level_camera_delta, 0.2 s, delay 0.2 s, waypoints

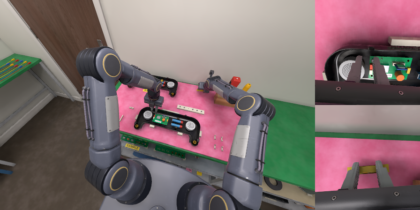R 350 661 659, 9 82 57, 99 0 -15, 31. L -22 646 456, 0 100 0, 94 0 -33, 20. Base. Camera 716, 0 80 61, 100 0 0

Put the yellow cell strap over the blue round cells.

R450487438499464500495 L479491527501536500500 B500500500
